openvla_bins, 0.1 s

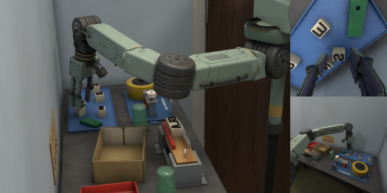R -201 9 1537, -13 86 49, -60 32 -73, 46. Base. Camera 649, -4 -92 -38

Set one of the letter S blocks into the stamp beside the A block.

128 132 130 128 128 128 98 128 128 128
